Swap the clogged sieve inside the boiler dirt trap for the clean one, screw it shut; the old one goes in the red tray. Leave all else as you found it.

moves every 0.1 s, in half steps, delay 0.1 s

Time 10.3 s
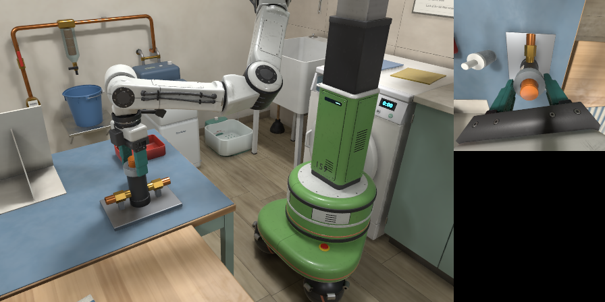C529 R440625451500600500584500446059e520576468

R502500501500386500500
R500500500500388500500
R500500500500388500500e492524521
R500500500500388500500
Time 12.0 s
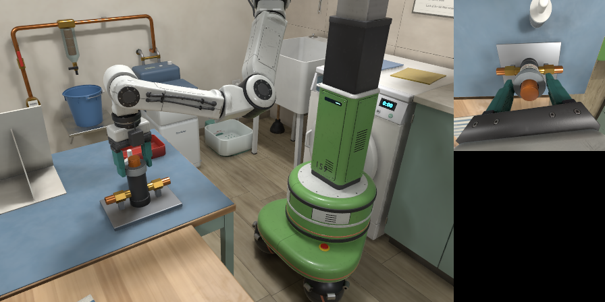C529 R440625451500600500587500549066e518582473

R500498500500612500500
R500498500502612501500
R499500502502612501500e508472479
R500500500500612500500
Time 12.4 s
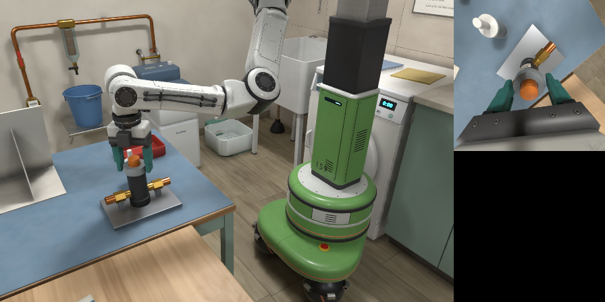C529 R440625451500600500595500468066e520576468

R502500501500612500500
R502498501500612500500
R500498500500612500500e505470483
R500498500500612500500
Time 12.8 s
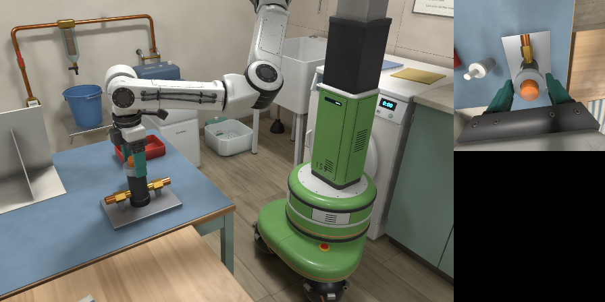C529 R440625451500600500540500409066e521571465

R500498500500612500500
R500500500500612500500
R500500500500612500500e502474486
R500498500500612500500
